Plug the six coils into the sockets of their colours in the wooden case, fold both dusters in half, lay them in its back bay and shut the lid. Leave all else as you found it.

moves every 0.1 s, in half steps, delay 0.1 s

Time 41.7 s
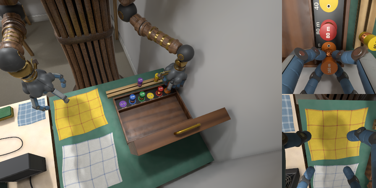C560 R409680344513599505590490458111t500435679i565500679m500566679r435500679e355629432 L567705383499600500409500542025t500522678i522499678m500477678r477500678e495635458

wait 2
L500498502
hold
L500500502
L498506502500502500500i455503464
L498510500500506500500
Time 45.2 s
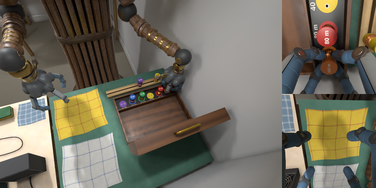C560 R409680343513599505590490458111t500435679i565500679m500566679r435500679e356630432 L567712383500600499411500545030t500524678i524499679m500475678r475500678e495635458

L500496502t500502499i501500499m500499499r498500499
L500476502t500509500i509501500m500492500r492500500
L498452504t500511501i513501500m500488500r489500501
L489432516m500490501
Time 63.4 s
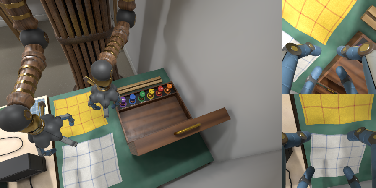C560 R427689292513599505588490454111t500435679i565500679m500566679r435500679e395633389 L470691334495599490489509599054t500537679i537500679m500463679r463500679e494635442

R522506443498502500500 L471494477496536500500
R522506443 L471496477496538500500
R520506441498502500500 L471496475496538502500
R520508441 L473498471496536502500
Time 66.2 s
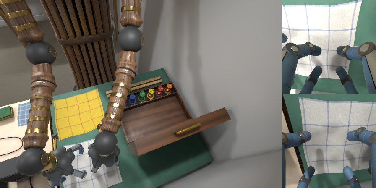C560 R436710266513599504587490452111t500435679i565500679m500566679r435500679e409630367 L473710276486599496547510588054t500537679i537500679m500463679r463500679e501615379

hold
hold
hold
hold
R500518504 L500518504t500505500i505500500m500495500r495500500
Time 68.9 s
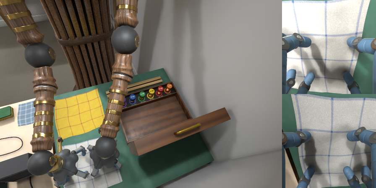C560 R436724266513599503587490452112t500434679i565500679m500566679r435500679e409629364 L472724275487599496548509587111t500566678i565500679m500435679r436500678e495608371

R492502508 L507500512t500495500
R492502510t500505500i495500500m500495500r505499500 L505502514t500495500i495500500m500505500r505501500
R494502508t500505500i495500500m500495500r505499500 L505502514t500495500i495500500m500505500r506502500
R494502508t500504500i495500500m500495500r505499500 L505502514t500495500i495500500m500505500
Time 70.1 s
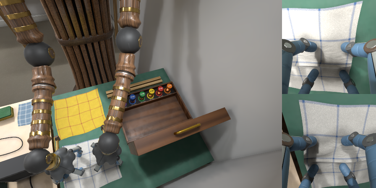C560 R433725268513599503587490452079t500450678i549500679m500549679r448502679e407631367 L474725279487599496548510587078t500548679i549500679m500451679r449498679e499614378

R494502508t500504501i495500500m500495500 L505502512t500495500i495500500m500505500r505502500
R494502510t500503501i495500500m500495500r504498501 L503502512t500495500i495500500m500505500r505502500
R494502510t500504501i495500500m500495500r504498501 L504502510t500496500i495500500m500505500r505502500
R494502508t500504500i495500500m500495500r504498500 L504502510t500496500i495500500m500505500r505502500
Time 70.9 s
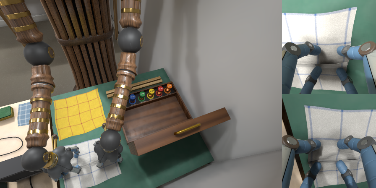C560 R430725270513599503587490452056t500462679i538500679m500538679r458502679e405632369 L476725282487599496548510587055t500537678i537500679m500463679r460498678e500617381

R494502510t500504500i494500500m500494500r505498500 L504500510t500497501i495500500m500506500r504502501
R494500510t500504500i494500500m500494500r505498500 L506500510t500496500i495500500m500506499r504502500
R496500508t500504500i494500499m500494499r505498500 L505500512t500495500i495500500m500506500r505502500
R496500508t500504500i494500499m500494499r505498500 L503500512t500495500i495500500m500505500r505502500
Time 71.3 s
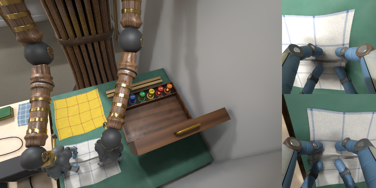C560 R428725271513599504587490452042t500469678i530500679m500530679r465502679e404632370 L476725283487599496548510587041t500531679i531500679m500470679r466498679e501619384

R494500508t500504501i495500500m500495500 L504500510t500496500i495500500m500505500r505502500
R494500508t500504500i496500500m500496500r504498500 L504500510t500496500i495500500m500506500r505501500
R494500508t500504500i496500500m500496500r504498500 L504500510t500496500i495500500m500506500r505501500
R494500508t500504500i495500500m500495500r504498500 L506500510t500496501i494500500m500506500r505501500
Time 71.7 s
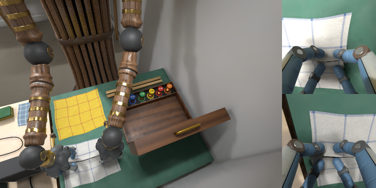C560 R427725272513599504587490452031t500474678i525500679m500525679r470501679e404633371 L477725285487599496548510587029t500525678i525500679m500476679r471498679e502621386

R496500508t500504500i495500500m500495500r504499500 L506500510t500496501i494500500m500506500r505502500
R496500506t500504500i495500500m500495500r504499500 L504500510t500496500i494500499m500506499r505502500
R494500506t500504501i495500500m500495500r504499501 L504500510t500495500i494500499m500506499r505502500
R494500506t500504501i495500500m500494500r504498501 L504500508t500495500i494500500m500506500r505502500
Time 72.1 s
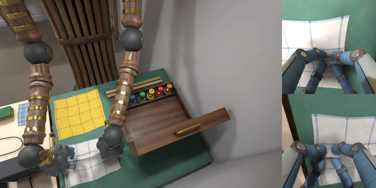C560 R426725272513599504587490452022t500479678i520500679m500520679r474502679e403633371 L478725286487599496548510587018t500519679i519500679m500482679r476498679e502621387

R496500506t500504500i495500499m500494499r505498500 L504500508m500505500r505502500
Rt500505500i494500500m500493499r506497500 Lt500495500i495500500m500505500r506502500
Rt500505500i495500500m499493499r506497500 Lt500495500i494500500m500507499r506502500
Rt500505500i495500500m499493499r506497500 Lt500495500i494500499m499508499r507502499
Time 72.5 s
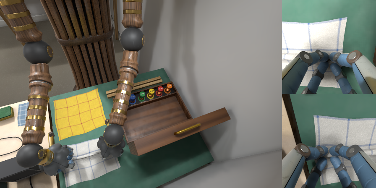C560 R425725273513599504587490452012t500485679i514500679m501516680r479502680e403633372 L478725287487599496548510587008t500514679i514500680m501486680r481498680e503622388

R500502504t500506499i493500499m499497498r507498499 Lt500494500i492500499m499509500r501502499
Rt500507499i492501499r508498499 Lt500493499i490499500m500510499
Rt500507499i491501501r503498499 Lt500492499i490499500m500504497
Rt500507499i491500499r503498498 Lt500490498i490499497
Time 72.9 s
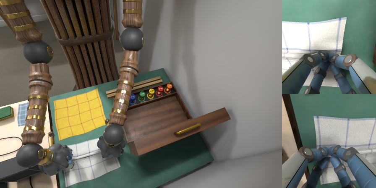C560 R425725273513599503587490452009t500489680i511500681m500517681r482502681e403633372 L478725287487599496548510587003t500511681i511500683m499488684r482499679e503622388

Rt500509499i490499497 Lt500481489i472500484m501530484r521501488
R502502504t500514496i483499492m501486493r514498494 L498502504t500469477i452501466m501549469r539501473
R504500502t500524484i462499476m502465478r533498480 L496500502t500460466i440502447m502562450r549502458
R504496502t500535471i444498455m501449460r548498462 L496496504t500461468m504559449r545500461
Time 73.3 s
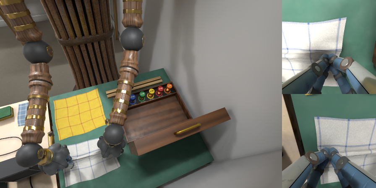C560 R425725273513599504587490452007t500492682i509502683m499519681r483502680e403633372 L478725287487599496548510587000t500508681i508498683m496492683r487500677e503622388

R504488502t500539465i439498446m501445452r552497454 L498490502i441503448r545498460
R504478504t500539468m502447453r550497456 L498480502m505557449
R504468502t500538469i440498447m506451456 L498470502t500463470
R502458502 L500460502r544496461
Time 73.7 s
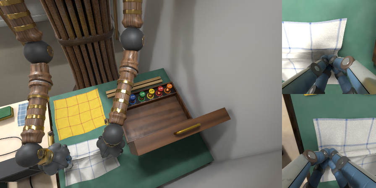C560 R425723273513599504587490452000t500493680i508502683m493512679r487503679e402634373 L478723287487599496548510587000t500506680i507496682m494494682r488504677e503623389

R502454504 L502454502
R502462502 L502460502
R500470502 L500470502
R500482502 L500484502
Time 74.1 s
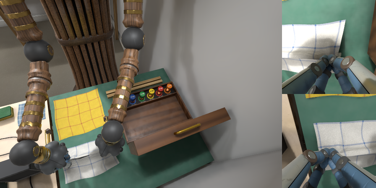C560 R426713273513599504587490452001t500492680i508502683m494513679r487503679e402634374 L478713287487599496548510587000t500506680i507496682m494494682r488504677e504624392

L500494502
hold
hold
hold
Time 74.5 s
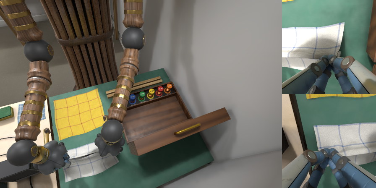C560 R426712273513599504587490452001t500492680i508502683m494513679r487503679e402634374 L478712287487599496548510587000t500506680i507496682m494494682r488504677e504624392

R500472502 L500472504
R500446502 L500446504
R502430504 L502428504
R500424508498500500500e510502500 L500424508
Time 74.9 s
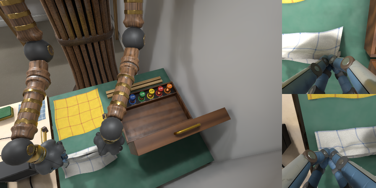C560 R426703273513599504587490452001t500492680i508502683m494513679r487503679e402635375 L477703287487599496548510587000t500506680i507496682m494494682r488504677e505625393

R497426526494500500500 L497428530496498498500
R496436552490498502500 L492436558492496494500
R491448574486496501500 L485446583488496492500
R490454588484496499500 L482454597484494489500
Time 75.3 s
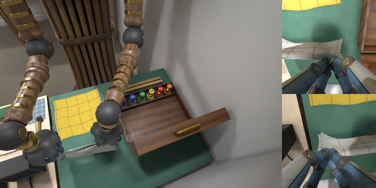C560 R425690280513599497587487453001t500492680i508502683m494513679r487502679e399637382 L476690295490599491547513588000t500506680i507496682m494494682r488504677e504630401

R492460594482496499500 L484462605485494487500
R498464594482494499500 L490464606487494487500
R510468593486494499500 L504468604488494490500
R522472593488496499500 L518472601490496492500
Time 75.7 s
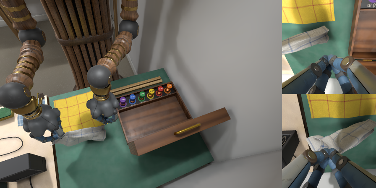C560 R423680302513598483589481459001t500492680i508502683m494512679r487502679e379642407 L474680320499598478544520588000t500506680i507495682m494494682r488504677e497640433

R540478594490498500500 L534480600492496494500
R552484592494498500500 L550486596496498494500t500471478i459505460m506541461r536496473
R566490587496498500500 L564492591498498496500
R573496579 L573496583t500469476i456505457m506543457r538496470
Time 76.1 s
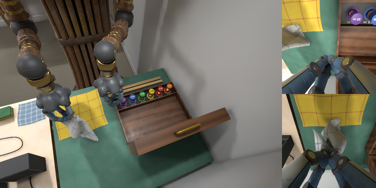C560 R432676319513597478590478461001t500492680i508502683m494512679r487502679e369641417 L482676337503596474543522587000t500506679i507495682m494494682r488504677e491642451

R577500577 L577500577t500470476i455505458r539496469
R579500575 L579500575t500476482i463506469m507538468r531497477
R579500575 L579500575t500483487i471506477m507530476r523497484
R577498575 L579500577t500489492i479507485m508522484r515497491e467482563
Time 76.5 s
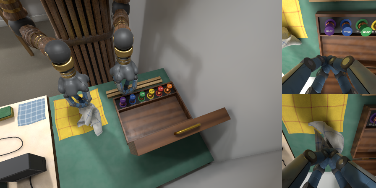C560 R448676336513596477590478461001t500492680i508502683m494512679r487502679e367640420 L498676354503596473543523588000t500504678i508493680m494491681r488502676e485640470

R577498575 L579500577t500495496i488507492m508513491r506497497
R579498575 L579500575t500499499i495507497m508505496r499496501
R577500575 L577502575t500499499i495507497m508505497
R577502575 L577504575i494506496r500496500
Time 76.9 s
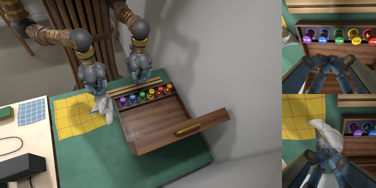C560 R465676353513596477590478461001t500492680i508502683m494512679r487502679e370641418 L515676371503596474543523588000t500507678i511495680m496490680r485502677e479636483

R579510571 L579510571
R579520569 L577520569500500498500
R575534563 L575534563i493504496m505505497
R572548551 L572548553
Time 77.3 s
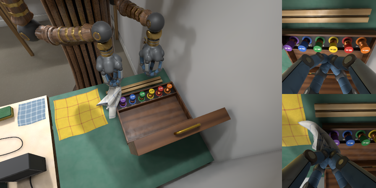C560 R485681370513596477590479461001t500492680i508502683m494512679r487502679e379642413 L534681388503596473543523587000t500507678i512496680m497491680r484500678e474632491

R565558529 L565560529e512504501
R556562502 L556564502i493504496
R541558470 L543556470
R528550445 L530546445
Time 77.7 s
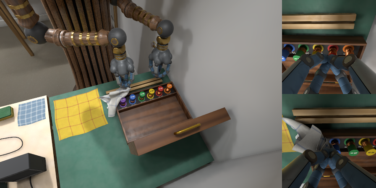C560 R497692373513596477590479461001t500492680i508502683m494512679r487502679e386642411 L546693391503596473543523587000t500507678i512497680m497491679r484500678e476633490

R521536429 L523534431i494505496
R521522421 L523522425t500498498m504504497
R523512421 L525512423r502497499
R525510423 L525508423
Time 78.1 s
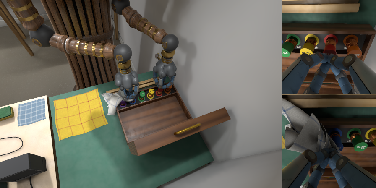C560 R504700355513597478590479461001t500492680i508502683m494512679r487502679e396641404 L553700373503596474543522588000t500508678i512498680m498491679r484500678e487639474

R523520425 L523518427
R521534431 L521532433
R518548441 L518548441t500500501i499504499m503499500r499498501
R514556447 L516558449
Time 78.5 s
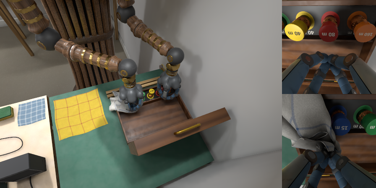C560 R509708340513597478590479461001t500492680i508502683m494512679r487502679e405639398 L559708358503597474543522588000t500509678i513498680m498490679r483499678e494642460

R514556449 L516556449r499499501
R518548445 L516548445t500499499r501500501
R521532437e547482470 L521530437m501501500r502501500
R523516431 L523514433r504501500
